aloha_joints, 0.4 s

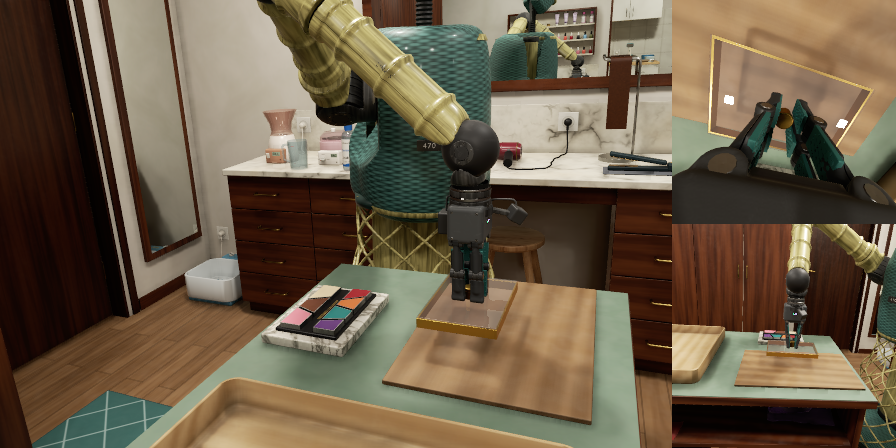R joints 123 12 41 102 -57 -48 -5, 717 40 85, 1 0 -100, 93 -38 1, 17. Torso joints 605. Base. Camera 1571 -104 464, -95 -8 -29, -6 100 -7
[2.150, 0.216, 0.722, 1.777, -0.994, -0.841, -0.095, 0.16, 0.605, 0.000, 0.000, 0.000]

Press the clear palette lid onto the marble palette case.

[2.230, 0.375, 0.662, 1.905, -1.042, -0.853, -0.152, 0.07, 0.606, 0.000, 0.000, 0.000]
